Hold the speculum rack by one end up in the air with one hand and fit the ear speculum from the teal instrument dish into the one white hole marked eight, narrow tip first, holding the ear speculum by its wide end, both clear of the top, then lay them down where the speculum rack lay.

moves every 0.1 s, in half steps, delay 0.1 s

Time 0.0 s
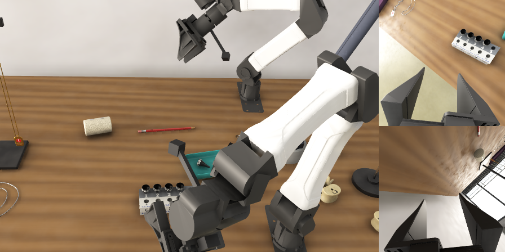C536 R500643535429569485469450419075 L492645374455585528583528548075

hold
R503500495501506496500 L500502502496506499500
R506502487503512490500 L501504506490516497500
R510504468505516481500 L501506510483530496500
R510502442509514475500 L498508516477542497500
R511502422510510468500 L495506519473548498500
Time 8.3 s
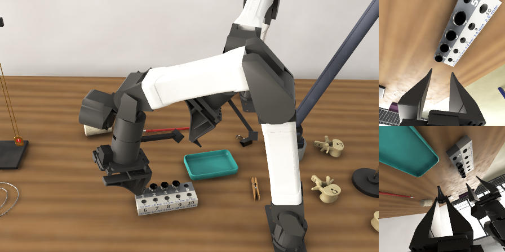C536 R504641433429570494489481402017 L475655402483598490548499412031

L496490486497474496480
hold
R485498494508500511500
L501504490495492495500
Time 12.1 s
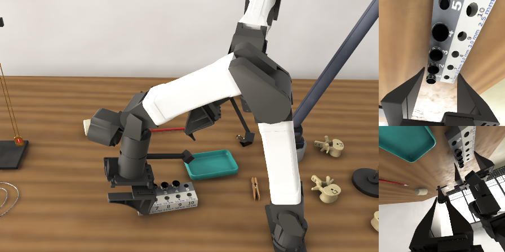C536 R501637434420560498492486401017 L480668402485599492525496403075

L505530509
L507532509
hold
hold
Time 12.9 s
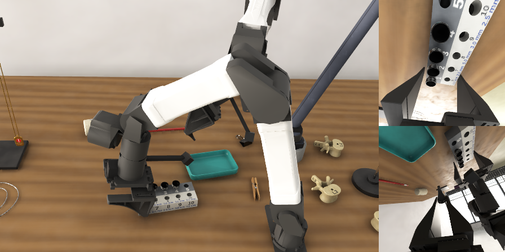C536 R501637434420560498492486401017 L480670403485599493524497403070

hold
L507520505503504495460
L507520505503504495460
L507520505501504496490
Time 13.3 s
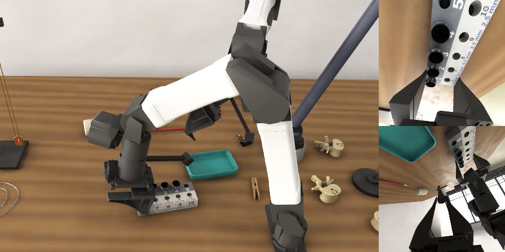C536 R501637434420560498492486401017 L480670403485599493524497403060

L507520505501504496490
L507514505501504496490
R498494498501500504500 L504482499504500497500
R494488497501498510500 L499448496504492499500
R487482494505496520500 L493438491505478495500
R482474488510494529500 L484434490505464495500
R479466481513492538500 L468430484506448497500
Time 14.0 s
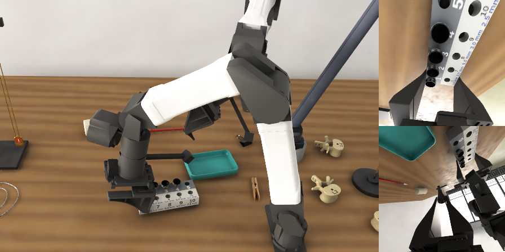C536 R501636434419558498493487401017 L480667402487599492526496404060

R478464473516490544500 L465436479506440497500
R473464465517490548500 L464444475505436495500
R468466458519490550500 L464452473505434493500
R464470448521492550500 L466454471505432493500
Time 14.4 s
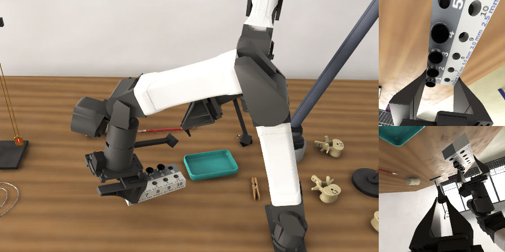C536 R499631430410544496500491400017 L472657399485598492549500413060

R461474441521492548500 L470452472503432495500
R461478439520494544500 L478448473502436498500
R464478442518494540500 L488448475502442500500
R466474444513494537500 L501454480500448500500
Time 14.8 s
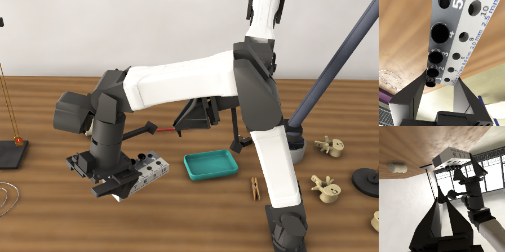C536 R494626423404526494506499400017 L466650395486598490571503430060

R468472446511494535500 L509460481500452498500
R470472446509494533500 L518458483500454500500
R470476448508494531500 L522452485501456504500
R471484452508494531500 L528446486501456508500
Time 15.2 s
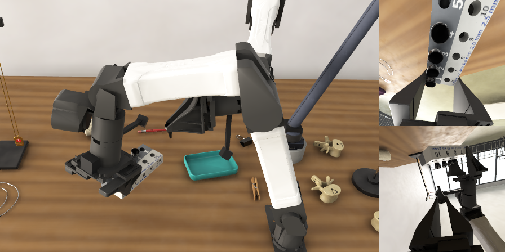C536 R490621415401512491510503401017 L467647393490599488584502446060

R470492458508494529500 L536438485502458512500
R472500461508494527500 L548442485501462510500
R475504465507494523500 L556458484501466506500
R477506469507494519500 L555474486500472502500
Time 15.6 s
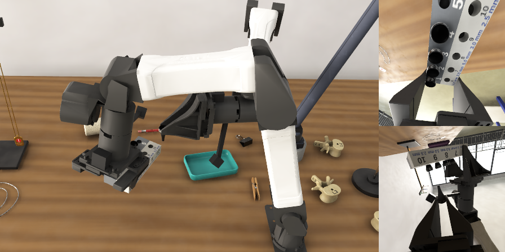C536 R487620409401501489512507401017 L470641392488598487591506460060

R480504473504494516500 L547484487500478500500
R483502478502494512500 L535486491
R485498482
L513482492
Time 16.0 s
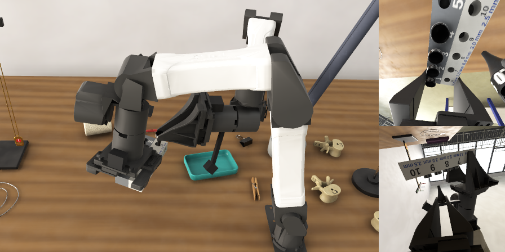C536 R485621407401496487513512401017 L476641392490599486594505467060

R490498485
hold
hold
hold
R481520476504494499500
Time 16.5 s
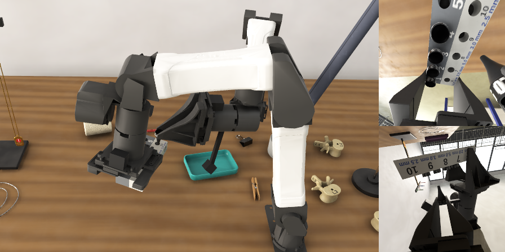C536 R485620407401494486513511401017 L476641392490599486595505468060

R471532468505492495500
R462540463
R461548469505492493500
R471560478
